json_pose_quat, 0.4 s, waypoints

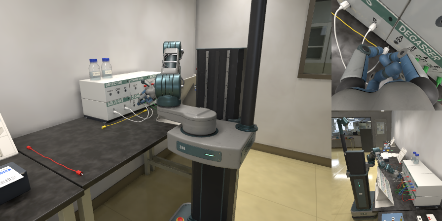R -265 -578 889, 20 -67 -72, -96 -1 -26, 0, tips 0 -26 159, 4 0 152, 0 -13 138, 23 0 98. Base. Camera 811 331 1250, -80 -53 -29, -55 84 -2
{"arm": {"position": [-0.265, -0.578, 0.889], "rotation": [0.161, 0.624, -0.685, 0.339], "gripper": 0.000, "thumb": [0.000, -0.026, 0.159], "index": [0.004, 0.000, 0.152], "middle": [0.000, -0.013, 0.138], "ring": [0.023, 0.000, 0.098]}, "base": [0.000, 0.000, 0.000]}

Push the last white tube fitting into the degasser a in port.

{"arm": {"position": [-0.278, -0.598, 0.867], "rotation": [0.169, 0.616, -0.692, 0.337], "thumb": [0.000, 0.003, 0.144], "index": [-0.010, 0.000, 0.141], "middle": [0.000, -0.006, 0.144]}}
